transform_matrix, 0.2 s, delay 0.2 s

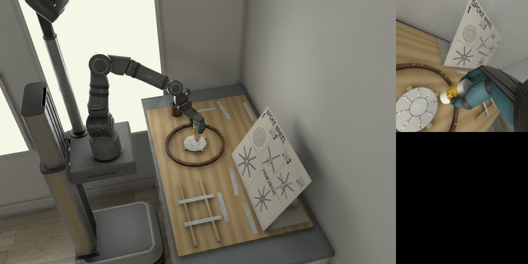R 467 -54 154, 0 0 -100, 64 -77 0, 28, tips 13 18 104, 17 59 106, 4 59 105. Base. Camera 199 -1287 1330, 16 71 -69, 97 -23 -2
matrix: 0.767 0.642 -0.003 0.467 0.642 -0.767 0.001 -0.054 -0.002 -0.002 -1.000 0.154; gripper: 0.028; thumb: 0.013 0.018 0.104; index: 0.017 0.059 0.106; middle: 0.004 0.059 0.105
base: 0.000 0.000 0.000

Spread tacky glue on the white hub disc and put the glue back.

matrix: 0.676 0.737 -0.003 0.460 0.737 -0.676 -0.001 0.001 -0.002 -0.002 -1.000 0.163; gripper: 0.013; thumb: 0.014 0.028 0.102; index: 0.017 0.051 0.104; middle: 0.003 0.056 0.104
